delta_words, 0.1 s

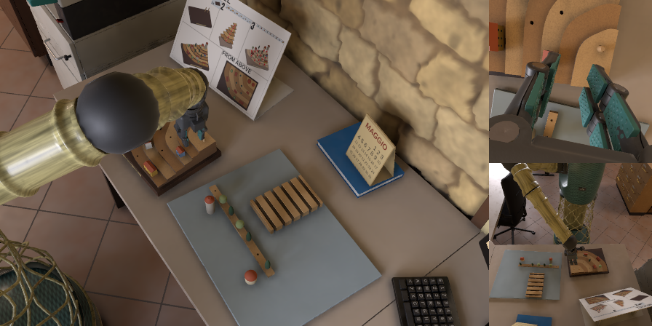R -153 1073 884, -10 98 18, 86 -1 51, 36. Base. Camera 1217, 0 81 59, 100 0 0

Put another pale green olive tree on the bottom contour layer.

R right 27 near 45 tipnear 1 B500500500
